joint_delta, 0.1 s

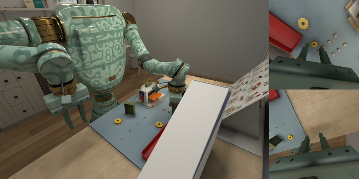R joints 105 74 -111 128 111 -93 86, 366 -326 159, 0 0 -100, -9 -100 0, 34. L joints 50 -14 -24 60 53 -131 -78, 546 29 56, 1 2 -100, -44 90 1, 36. Torso joints 327. Base. Camera 739 -423 450, -61 63 -49, 74 67 -7

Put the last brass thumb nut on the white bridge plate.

L498501500503500500499500 B500500500
